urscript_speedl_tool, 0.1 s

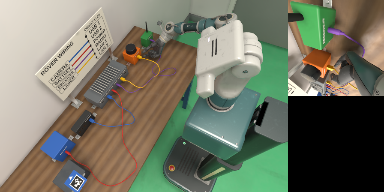R -93 923 801, -87 5 -49, 2 100 7, 12, tips 16 28 124, 15 66 125, 6 43 74, -10 40 66, -21 39 59. Base. Camera 1804, -9 88 47, 99 11 0

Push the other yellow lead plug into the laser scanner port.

speedl(in_tool([-0.024, -0.154, -0.039, -0.78, -0.01, -0.47]), a=5)
rq_move(222)
set_thumb([0.000, 0.000, 0.000])
set_index([0.000, 0.000, 0.000])
set_middle([0.000, 0.000, 0.000])
set_ring([0.000, 0.000, 0.000])
set_little([0.000, 0.000, 0.000])
set_base([0.000, 0.000, 0.00])
